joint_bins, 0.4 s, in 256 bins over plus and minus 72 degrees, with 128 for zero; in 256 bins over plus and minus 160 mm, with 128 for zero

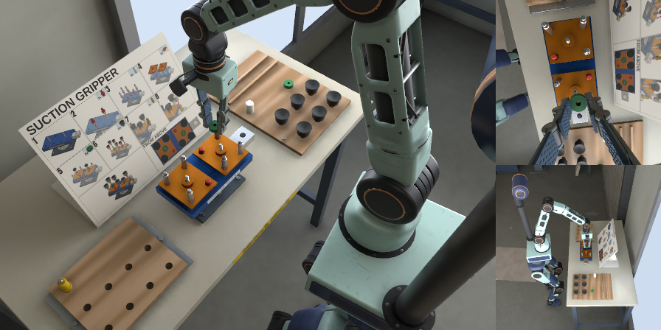R joints 5 16 -3 115 1 49 -97, 444 -55 1013, 0 0 -100, 100 -2 0, 27. Torso joints 383. Base. Camera 43 483 1794, 29 -50 -82, -86 -51 0

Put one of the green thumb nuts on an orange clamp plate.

112 131 133 128 127 125 160 1 128 128 128 128
